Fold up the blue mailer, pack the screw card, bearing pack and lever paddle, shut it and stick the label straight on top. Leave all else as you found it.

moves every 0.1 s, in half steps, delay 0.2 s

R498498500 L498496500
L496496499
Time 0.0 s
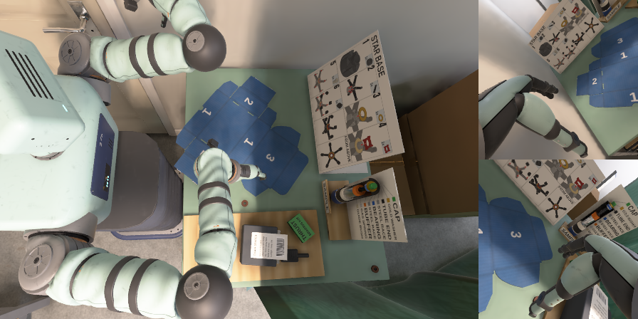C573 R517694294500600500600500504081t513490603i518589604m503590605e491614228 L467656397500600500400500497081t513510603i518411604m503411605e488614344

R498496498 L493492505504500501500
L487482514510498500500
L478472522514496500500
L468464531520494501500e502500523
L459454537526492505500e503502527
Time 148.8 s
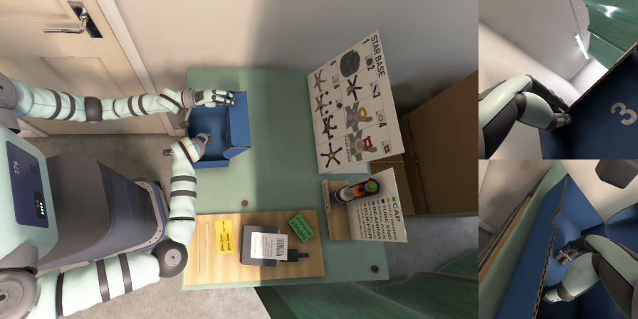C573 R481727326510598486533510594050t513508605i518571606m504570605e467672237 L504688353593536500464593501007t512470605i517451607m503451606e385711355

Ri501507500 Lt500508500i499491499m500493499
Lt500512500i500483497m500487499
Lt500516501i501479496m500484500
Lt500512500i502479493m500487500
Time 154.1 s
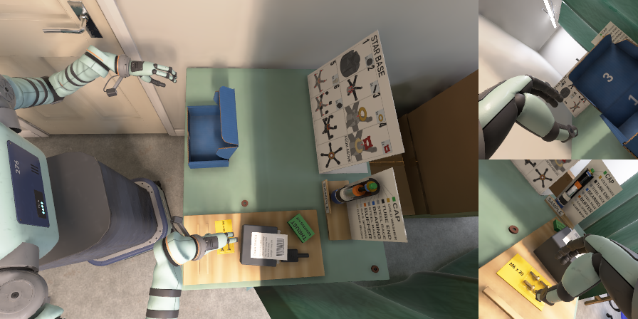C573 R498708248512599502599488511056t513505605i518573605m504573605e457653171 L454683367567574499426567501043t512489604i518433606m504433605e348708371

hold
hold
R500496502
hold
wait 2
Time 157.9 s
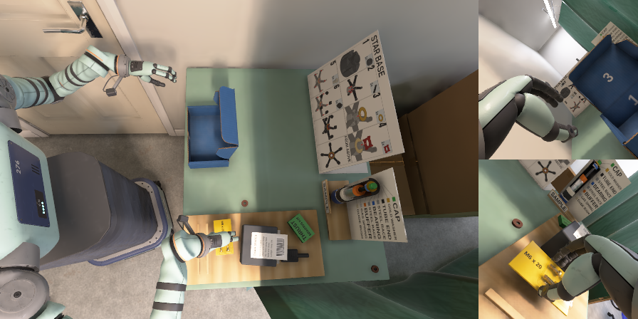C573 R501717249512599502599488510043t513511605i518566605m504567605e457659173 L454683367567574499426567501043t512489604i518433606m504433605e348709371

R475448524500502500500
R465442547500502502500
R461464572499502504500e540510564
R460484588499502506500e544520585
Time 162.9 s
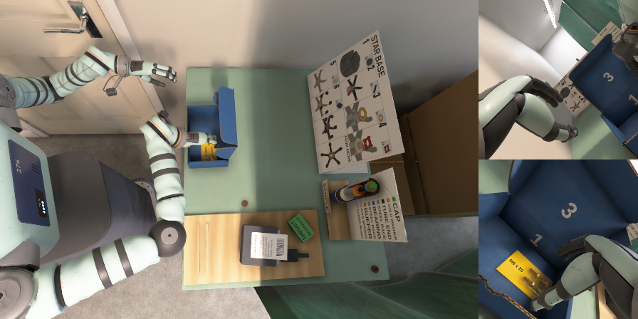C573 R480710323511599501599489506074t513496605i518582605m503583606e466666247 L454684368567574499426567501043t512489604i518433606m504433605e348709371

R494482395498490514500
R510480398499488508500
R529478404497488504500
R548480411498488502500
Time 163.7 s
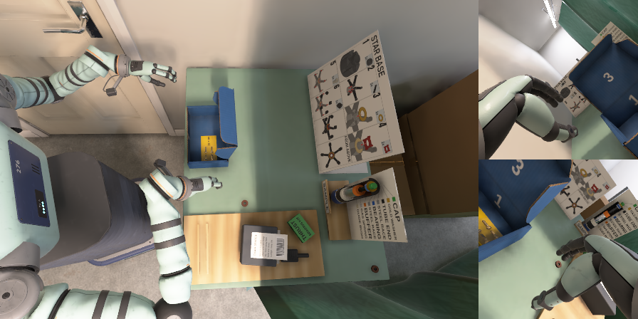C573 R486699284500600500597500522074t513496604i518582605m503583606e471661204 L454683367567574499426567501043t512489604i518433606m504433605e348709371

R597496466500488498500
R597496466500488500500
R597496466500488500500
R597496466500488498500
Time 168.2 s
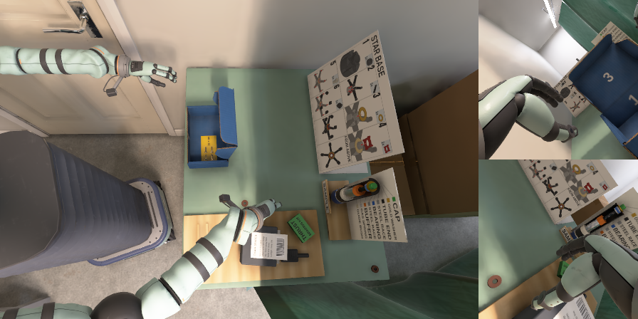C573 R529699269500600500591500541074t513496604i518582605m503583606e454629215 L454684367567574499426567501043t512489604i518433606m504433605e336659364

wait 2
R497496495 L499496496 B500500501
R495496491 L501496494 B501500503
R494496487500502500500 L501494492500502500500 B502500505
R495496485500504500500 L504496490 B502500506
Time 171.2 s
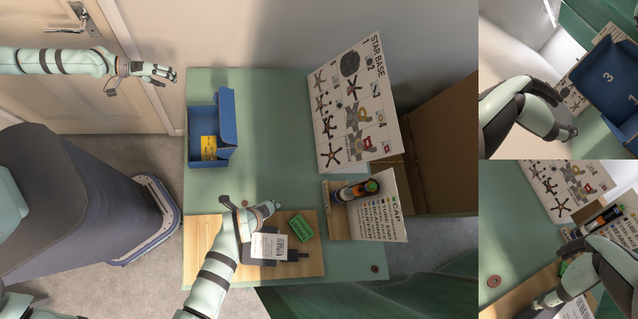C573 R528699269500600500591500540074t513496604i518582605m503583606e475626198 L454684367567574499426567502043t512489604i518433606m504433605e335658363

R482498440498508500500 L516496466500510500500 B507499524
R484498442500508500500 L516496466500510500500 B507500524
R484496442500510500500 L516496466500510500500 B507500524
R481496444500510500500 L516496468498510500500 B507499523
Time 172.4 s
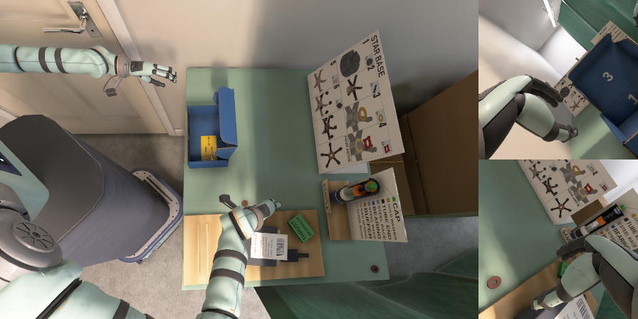C573 R529699269500600501591500541074t513496604i518582605m503583606e488614199 L454683367566575499425566501043t512489604i518433606m504433605e336656363

R487496457498508500500 L512498476500508500500 B505500518
R487496459500506500500 L510498477500506500500e513502498 B505499517
R487496461500506500500 L508496477500506500500e511504496 B505499516
R488496463500506500500 L508496479500506500500e510500502 B504500515
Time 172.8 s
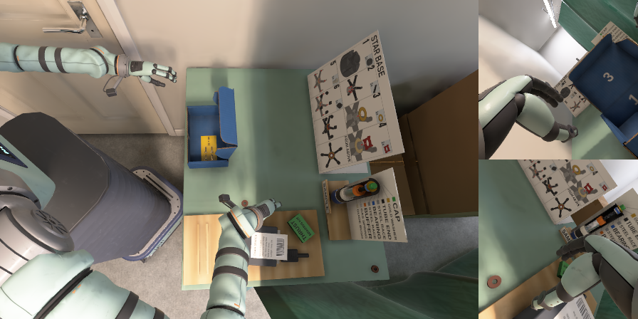C573 R529699269500600500591500541074t513496604i518582605m503583606e492610202 L454683367567574499426567501043t512489604i518433606m504433605e336655364

R489496468500506500500 L507496481500506500500e510498504 B504500514
R487496467 L505496483500506500500 B504500513
R491496472500504500500 L507496485500506500500 B503499512
R492496476500504500500 L506496487 B503499511
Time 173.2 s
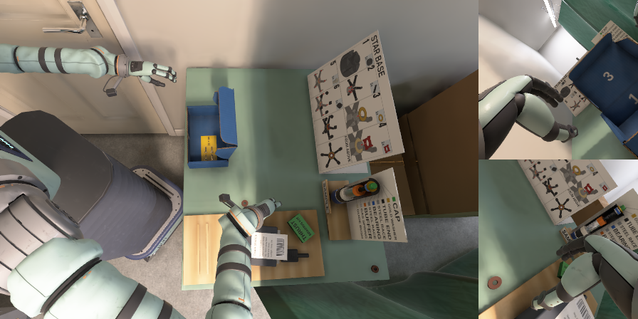C573 R529699269500600500591500541074t513496604i518582605m503583606e495606205 L454683367567574499426567501043t512489604i518433606m504433605e336656363

R492498476500504500500 L505498485500504500500 B503500509
R493498481500504500500 L502498486 B503500508
R493496484 L501496492500502500500 B502500507
R492496486498502500500 L501496494 B501500505
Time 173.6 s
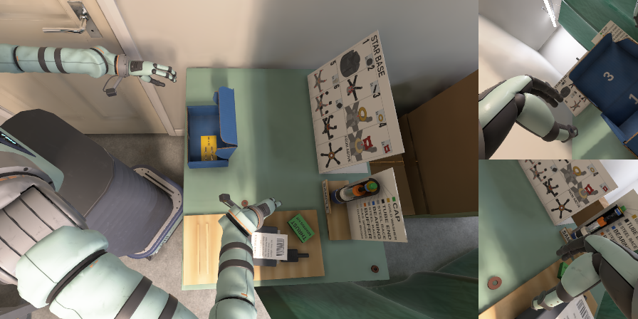C573 R529699269500600500591500541074t513496604i518582605m503583606e497603207 L454683367567575499425567501043t512489604i518433606m504433605e336655364

R496496489 L499498494500502500500 B501500504
R495496491 L499496496
L500496498 B501500501
hold
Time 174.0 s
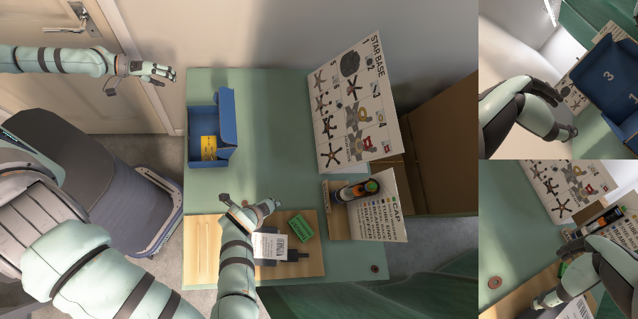C573 R529699269500600500591500541074t513496604i518582605m503583606e498602208 L454683368566575500425566501043t512489604i518433606m504433605e336655363

hold
hold
hold
R537502484500492500500 L498498498
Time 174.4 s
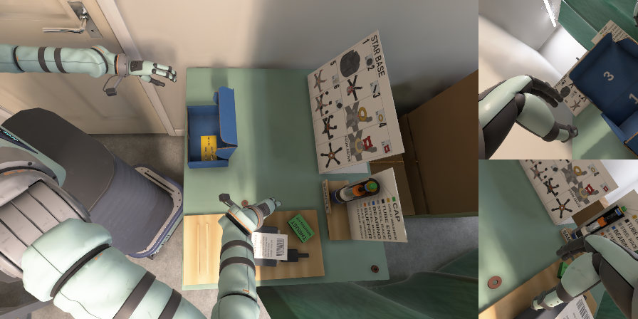C573 R529699269500600500591500542074t513496604i518582605m503583606e498601209 L454683368566575500425566501043t512489604i518433606m504433605e336655363

R577508467502484500500 L501498496498502498500
R590510463502480500500
R589510467500480500500 L500498500
R584512470498482500500
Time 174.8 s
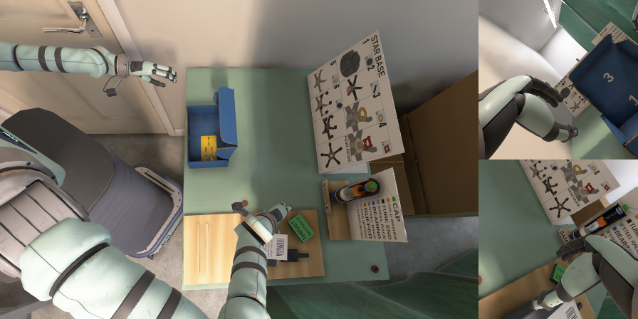C573 R540700265499600500587500549074t513496604i518582605m503583606e499600209 L454683367567574499426567501043t512489604i518433606m504433605e336654364

R580514471500484498500
R570522474500488498500
R555528477
R530518489
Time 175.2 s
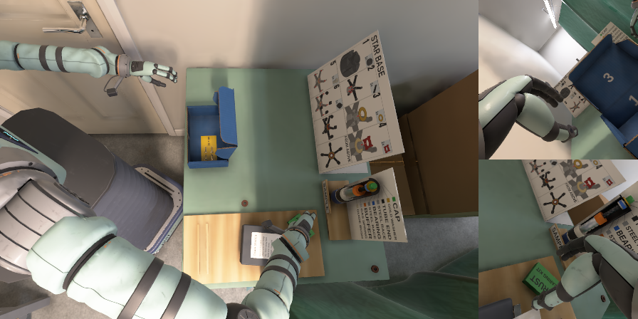C573 R559705258499600500580500560074t513496604i518582605m503583606e503603216 L455683367567574498426567501043t512489604i518433606m504433605e336654365

R507502497500500498500
hold
R496496499500500500500
hold
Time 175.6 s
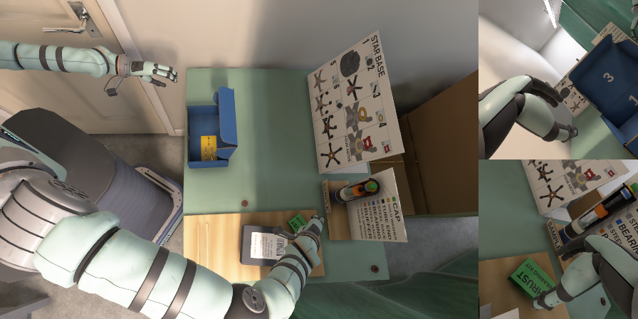C573 R565708256500600500579500562074t513496604i518582605m503583606e505608221 L455683367567574498426567501043t512489604i518433606m504433605e336654365

hold
hold
hold
hold
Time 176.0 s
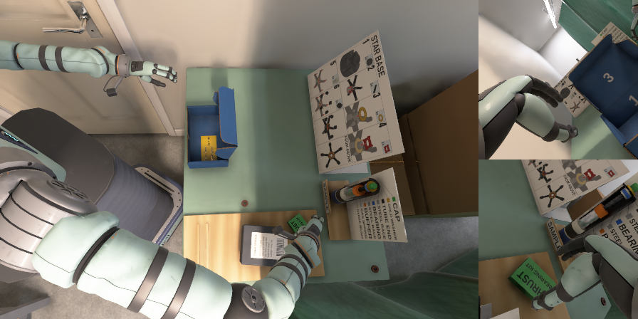C573 R565708256500600500579500562074t513496604i518582605m503583606e505608221 L455683367567574498426567501043t512489604i518433606m504433605e336654365

L496498501
hold
hold
hold
R502522498500504500500
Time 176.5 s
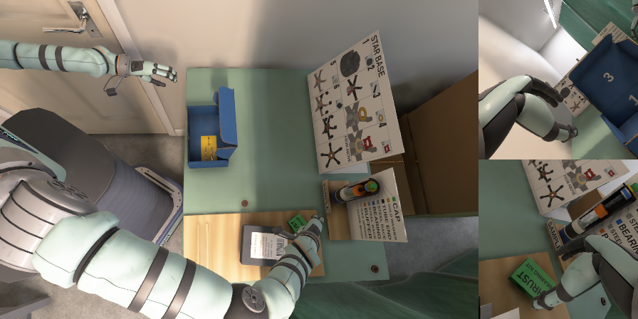C573 R565708256500600500579500562074t513496604i518582605m503583606e505608221 L455684367567574498426567501043t512489604i518433606m504433605e336654366

R507550497500508500500
R507554497500508498500
R504550499500506498500 L498496500
R502544500
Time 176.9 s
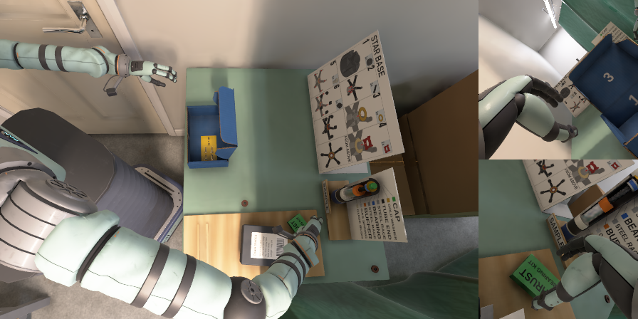C573 R566714256499600500581500559074t513496604i518582605m503583606e505614224 L454684367567574498426567501043t512489604i518433606m504433605e336654365

R498534502
R496518499498500500500
hold
hold
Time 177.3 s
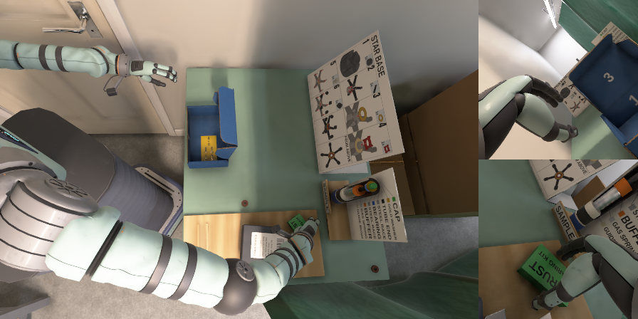C573 R567725256500600501582500557074t513496604i518582605m503583606e503625230 L455683367567574498426567501043t512489604i518433606m504433605e336654365

hold
Rt500506500i500495500m500495500
Rt500512500i500489500m500489500
Rt500512500i500489500m500489500
Rt500512500i500489500m500488500
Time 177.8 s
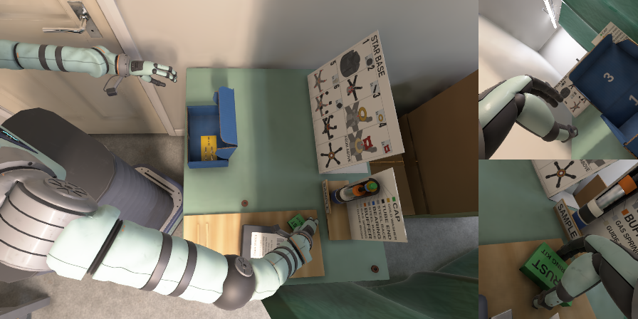C573 R567726256499600500582500557068t513499605i518579606m503580606e503626231 L455683367567574498426567501043t512489604i518433606m504433605e336654365

Rt500502500i500499500m500499500
Rt500505500i500498500m500499500
Rt500510499i500495499m500499499
Rt500512499i499493499m500497499
R498490500m500496499
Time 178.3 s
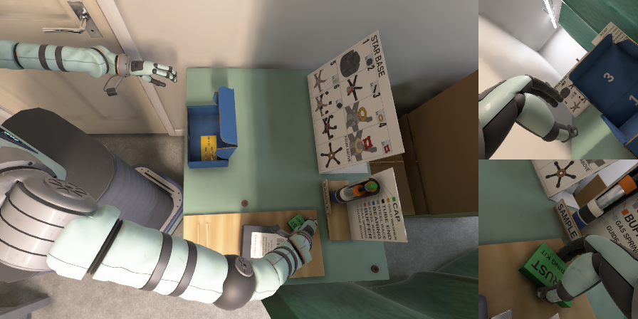C573 R567726256500600500582500557050t513509605i518571606m503571606e503626231 L455683367567574498426567501043t512489604i518433606m504433605e336654365

R498480500t501512499i500491500m500494500
R496466497
R494450499
R492454499
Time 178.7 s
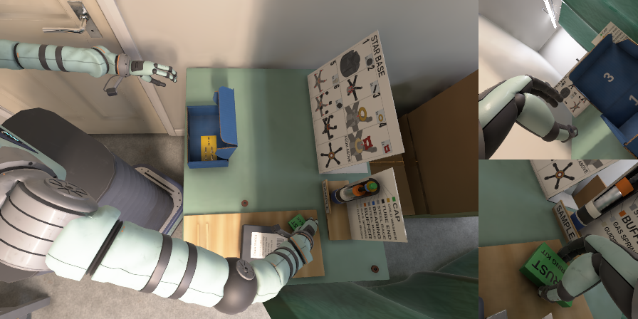C573 R567723256500600500582500557048t513510604i518570605m503570605e503624230 L455683367567574498426567501043t512489604i518433606m504433605e336654365

R494474499
hold
R498496500
hold
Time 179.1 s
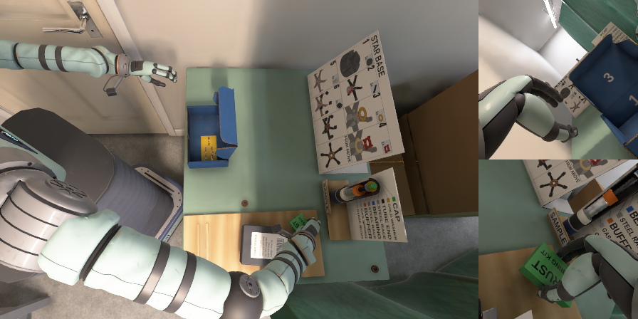C573 R566716255500600500582500557048t513510605i518569606m503570606e504616225 L454683367567574498426567501043t512489604i518433606m504433605e336654365

R494472501500502500500
R487428504500504500500
R468410509500506500500
R442422516500508500500
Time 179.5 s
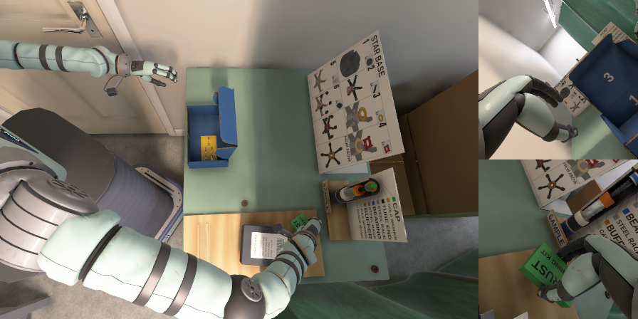C573 R565712256500600500583501556048t513510605i518569606m503570606e505614224 L455683367567574498426567501043t512489604i518433606m504433605e336654365

R421450525502508500500e483450460
R405476532502506500500
R398492535500504500500
R397496533500504502500
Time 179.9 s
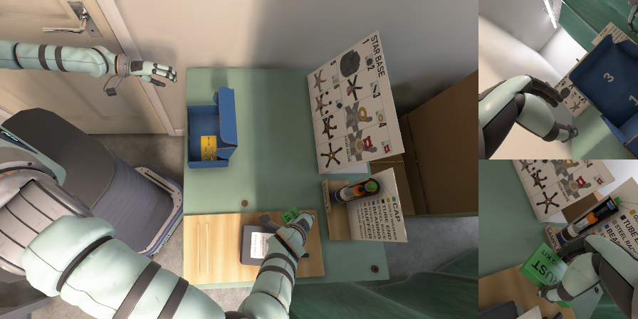C573 R552699260500600500586500551048t513510605i518569606m503570606e502598214 L454683367567574498426567501043t512489604i518433606m504433605e336654365

R397498533502504502500
R397498533502506500500
R397496533500506500500
R397496533500504500500e484540487
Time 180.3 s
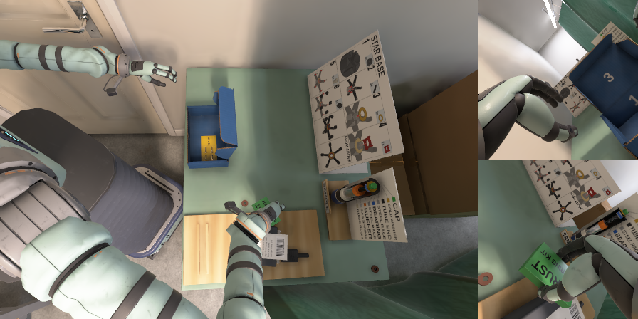C573 R530698268500600500588500548048t513510605i518569606m503570606e499598209 L455683367567574498426567501043t512489604i518433606m504433605e336654365

R397498533500504502500e481552491
R396498535500504502500e475566492
R396498535500506500500e468578494
R398498535500506500500
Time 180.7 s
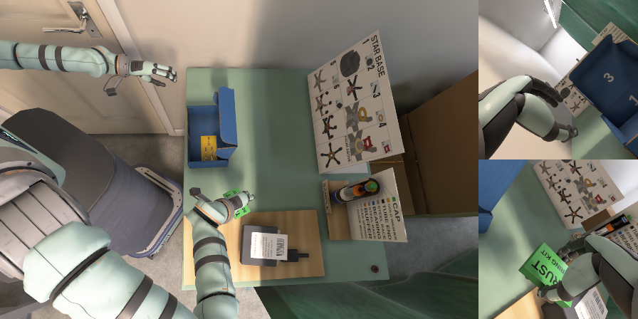C573 R507698275500600500590500544048t513510605i518569606m503570606e495607206 L454683367567574498426567501043t512489604i518433606m504433605e336654365

R403502542500512500500
R413506556500518500500
R429510567500526500500e418632551
R448514574500532500500e414622572
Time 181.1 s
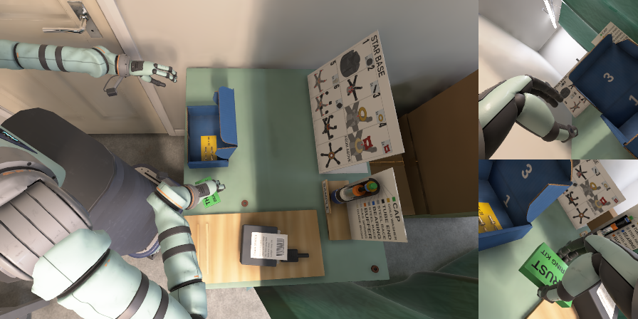C573 R485699284500600500593500537048t513510605i518569606m503570606e485628206 L455683367567574498426567501043t512489604i518433606m504433605e337653365

R466516579500534500500e414606586 L498498502
R477518585500532500500e421586600
R490514592500524500500e445562604
R502506594e476538601
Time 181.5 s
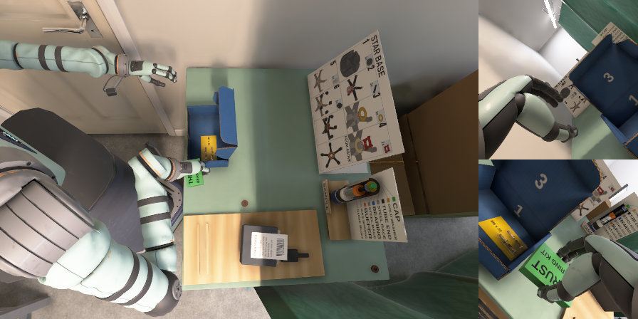C573 R475703301500600500599500513048t513510605i518569606m503570606e466655221 L454683367567574498426567501043t512489604i518433606m504433605e336654365

R508504595502504500500e497522597
R512502593e506512594
R514502594e510504593
R512502593e512496593
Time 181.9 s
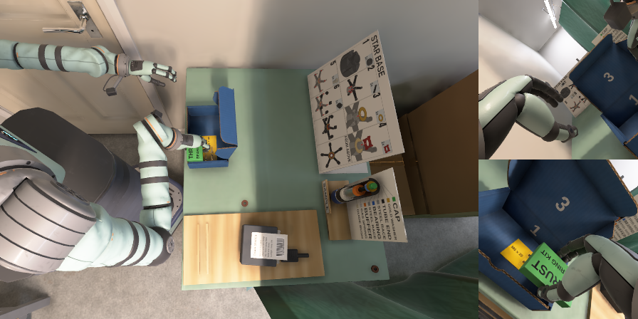C573 R476705322500600500600501505048t513510605i518569606m503570606e458666244 L454683368567574498426567501043t512489604i518433606m504433605e336654365

R514510584e516490582
R517522566e521486565
R521538540e525486541
R524550514e525488519
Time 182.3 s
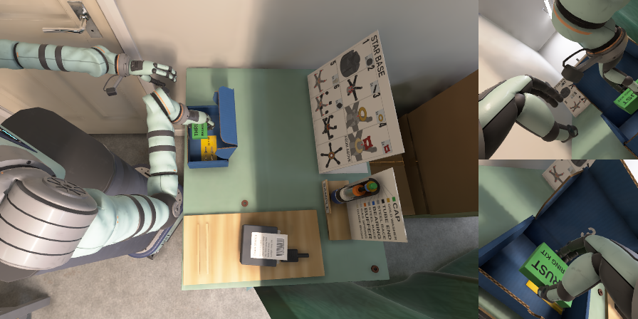C573 R479708342499600499600501505048t513510605i518569606m503570606e461665264 L454683368567574498426567501043t512489604i518433606m504433605e336654365

R522554500e523492508
R517550495e517494507
R509544495
R502534498
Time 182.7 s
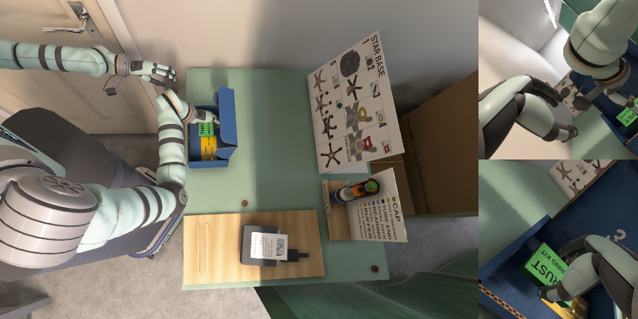C573 R484721346500600500600500505048t513510605i518569606m503570606e466662271 L454684368567574498426567501043t512489604i518433606m504433605e336654365

R500524498
hold
hold
hold
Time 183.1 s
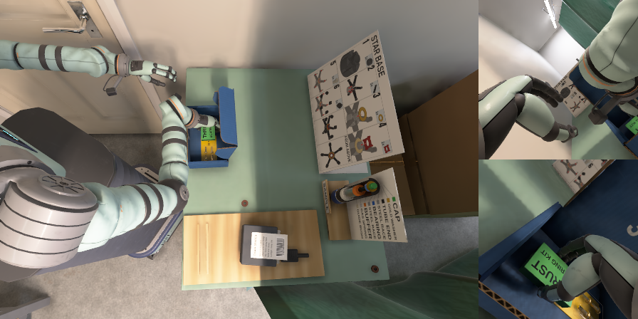C573 R484727346500600500600500505048t513510605i518569606m503570606e466662273 L454683368567574498426567501043t512489604i518433606m504433605e336654365

hold
hold
Rt501507500i499496500m500498500 L496488513
R498500498t501500500i500499500m500499500 L491480527
R498498500t500499500i500501500m500501500 L489480530
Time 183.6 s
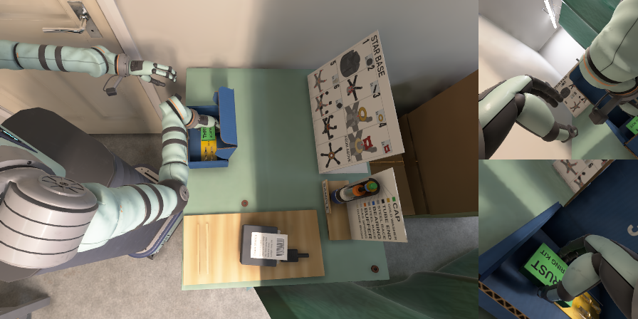C573 R484727346499600500600500505048t513510605i518569606m503570606e466662273 L454683368567574498426567501043t512489604i518433606m504433605e336654365

R498488500t500499500i500502500m500502500 L490478533
R498460500t500498500i500503500m500503500 L491478531
R492430497t500498500i500503500m500503500 L491478527
R477416490t500494500i500505500m500506500e485508481 L493486515
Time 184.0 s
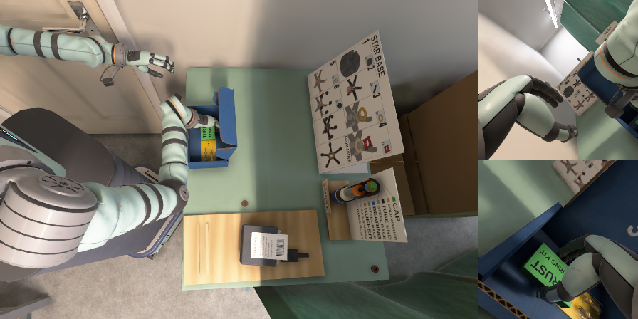C573 R484726346500600500600500505051t513508605i518571606m503571606e466662273 L452680375567574498426567501043t512489604i518433606m504433605e335646374

R463418477e474512477
R462438449498506498500e461518457 L498496498
R468460419498512500500e452522437
R479478403500516500500m500500499e455516423
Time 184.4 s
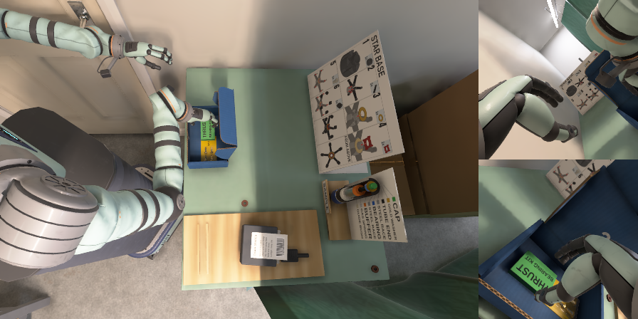C573 R480710344499600501600501505061t513503605i518576606m503577606e463664267 L451677379567574498426567501043t512489604i518433606m504433605e335640380

R488490394500520500500t499500500e460508416
R493494391498520500500e462500414
R495496391498520500500e464496415
R504496395498526500500e465490421
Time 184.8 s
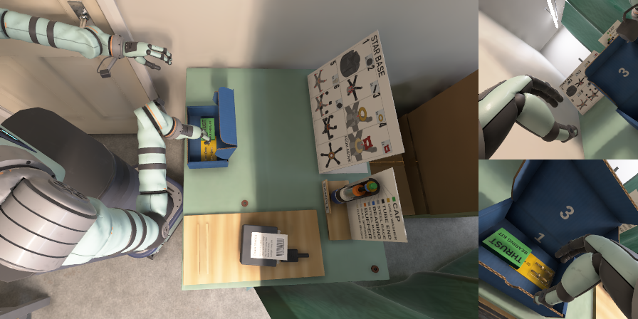C573 R475704321499600501600501492063t513501605i518576606m503577605e451667245 L451677379567574498426567501043t512489604i518433606m504433605e335639380

R516494397498530500500e466486429
R529490404498534498500e468486440
R538490409498536498500e472488452
R542490412498536500500e472488461
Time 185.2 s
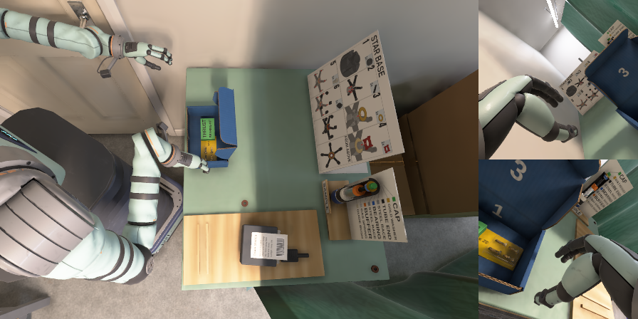C573 R476704301499600501597501475063t512502605i518576606m503577605e446665232 L451677379567574498426567501043t512489604i518433606m504433605e335639380

R544490412498538500500e473486467
R544490412498538500500e475488471
R542490414500536500500e478490476
R542490414500536498500e481492480
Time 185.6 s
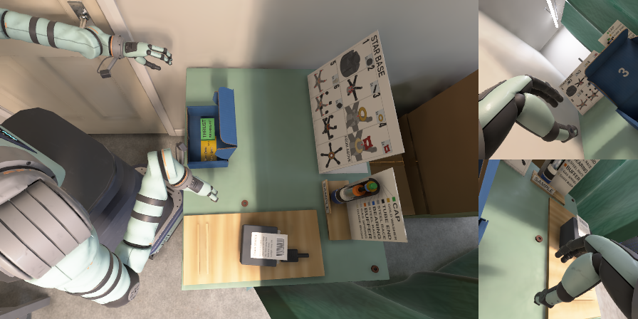C573 R487702279499600500584501446063t512502605i518576606m503577605e439661221 L451677379567574498426567501043t512489604i518433606m504433605e335639380

R542490414498538498500e484492487
R544490414498538500500e489494492
R545490415498536500500e496498497
R553492420498536500500e509506508
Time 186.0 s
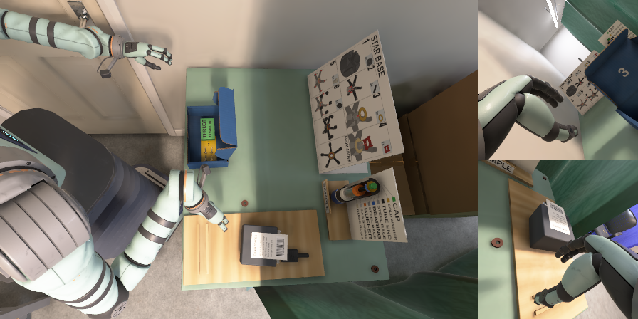C573 R495700262500600501569501427063t512502605i518576606m503577605e436660218 L451677379567574498426567501043t512489604i518433606m504433605e335640380

R565492430498538498500e525512519
R581492445498536498500e549514533
R594494460500532500500e572514541
R602496475500528500500e587508546
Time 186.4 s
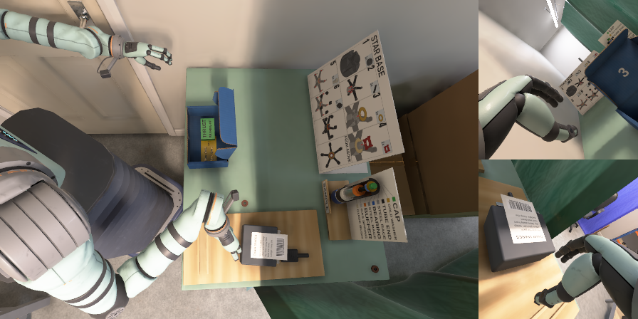C573 R507699245500600500546501411063t512502605i518576606m503577605e438661219 L451677379567574498426567501043t512489604i518433606m504433605e335640380

R606498486498528498500e598498546
R605496490498526498500e602486542
R603496490498524498500e603476538
R601502489500524498500e602464532
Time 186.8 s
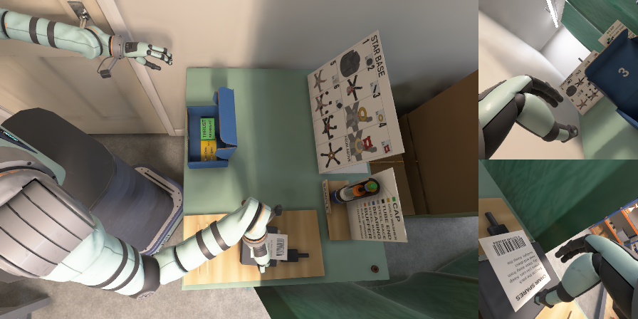C573 R529699238499600500524501403063t512502605i518576606m503577605e457662229 L451677379567574498426567501043t512489604i518433606m504433605e335640380

R593512488500522498500
R566534485500514498500
R538550482
R516534489
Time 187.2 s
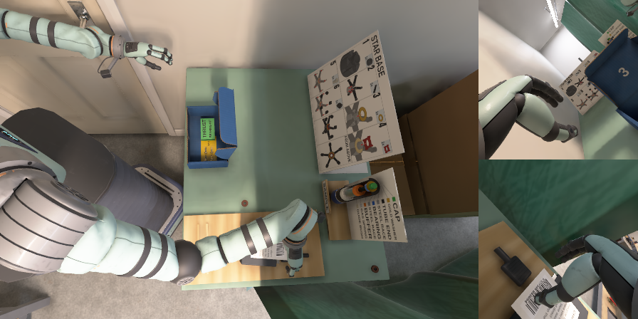C573 R551701236499600500506500400063t512502605i518576606m503577605e479655237 L451677379567574498426567501043t512489604i518433606m504433605e335640380

R503508496
hold
hold
hold
